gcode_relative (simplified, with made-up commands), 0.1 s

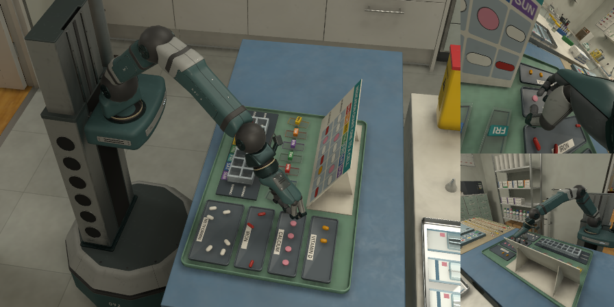R 650 -346 32, 4 4 -100, 81 -58 1, 13, tips 17 27 107, 18 67 108, 6 43 74. Base. Camera 780 -1377 1275, -19 69 -70, 97 23 -3

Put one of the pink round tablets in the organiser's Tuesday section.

G91 G1 X3.1 Y-5.3 Z0.3 A0.1 B-0.4 C-0.5 S13.2
